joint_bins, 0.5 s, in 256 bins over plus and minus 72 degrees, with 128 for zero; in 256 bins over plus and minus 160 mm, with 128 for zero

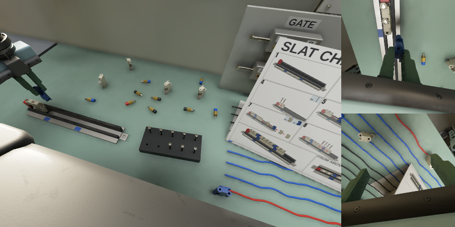R joints -7 79 59 107 88 -115 -51, 338 -574 156, 1 1 -100, -86 51 0, 110. L joints 109 92 -73 113 94 -97 -85, 378 505 112, 0 0 -100, 96 -27 0, 13. Torso joints 393. Base. Head 17 54. Camera 189 22 436, 56 17 -81, 30 -95 0

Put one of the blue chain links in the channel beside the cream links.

128 128 128 128 128 128 128 255 120 134 123 138 124 141 155 0 128 128 128 128 128 128
